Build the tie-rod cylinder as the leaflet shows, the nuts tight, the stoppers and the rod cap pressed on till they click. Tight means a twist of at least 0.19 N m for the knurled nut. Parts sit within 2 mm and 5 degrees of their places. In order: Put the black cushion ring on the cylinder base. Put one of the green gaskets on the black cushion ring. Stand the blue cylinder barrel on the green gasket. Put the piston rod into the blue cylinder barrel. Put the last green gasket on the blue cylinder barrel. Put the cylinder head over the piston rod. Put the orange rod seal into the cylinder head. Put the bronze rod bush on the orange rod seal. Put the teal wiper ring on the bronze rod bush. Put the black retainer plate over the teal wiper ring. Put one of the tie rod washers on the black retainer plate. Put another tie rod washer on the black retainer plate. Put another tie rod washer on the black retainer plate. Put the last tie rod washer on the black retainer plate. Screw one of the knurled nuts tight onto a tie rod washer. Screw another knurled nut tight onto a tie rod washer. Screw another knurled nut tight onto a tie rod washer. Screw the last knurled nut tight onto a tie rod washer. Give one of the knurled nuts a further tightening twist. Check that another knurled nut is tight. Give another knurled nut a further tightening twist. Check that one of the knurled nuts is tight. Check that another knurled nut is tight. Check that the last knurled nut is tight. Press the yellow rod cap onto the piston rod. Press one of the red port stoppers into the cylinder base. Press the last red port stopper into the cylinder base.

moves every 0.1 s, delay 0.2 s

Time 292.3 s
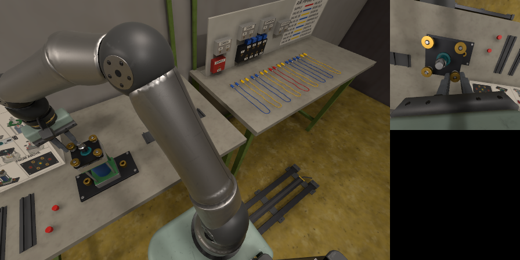C551 R399616331500600500432500427023e482528309

R500502500500557500500
R500502500500558500500
R500502500500557500500
R500501500499557500500
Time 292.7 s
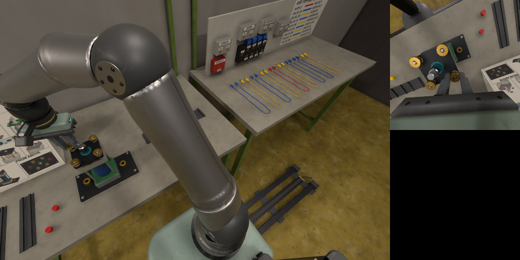C551 R399616331500600500401500486023e481527306

R500501500499558500500
R500501500500558500500
R500501500500558500500
R500501500500557500500
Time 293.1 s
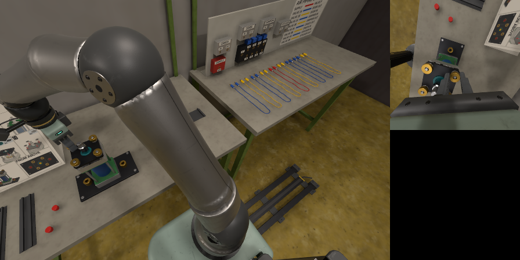C551 R399616330500600500426500567023e479527301

R500501500500557500500
R500501500500557500500e495499488
R500501500500557500500
R500501500499558500500
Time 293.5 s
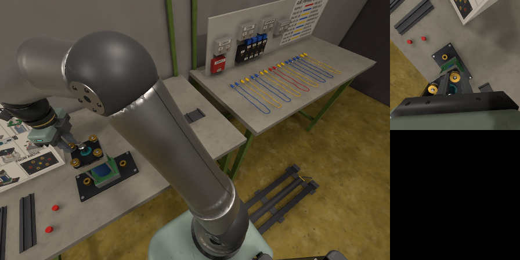C551 R399616330500600500503500600023e478526297

R500501500499558501500
R500501500500557500500
R500501500500557500500
R500501500500557500500
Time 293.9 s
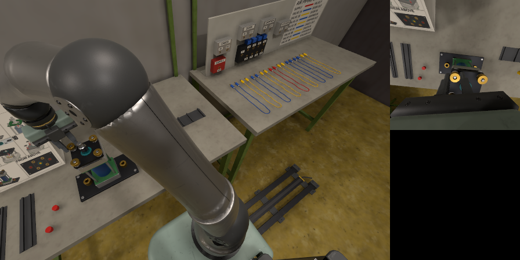C551 R399616330500600500579500562023e476526293

R500501500499557500500
R500501500499557501500
R500501500500557500500
R500501500500557500500
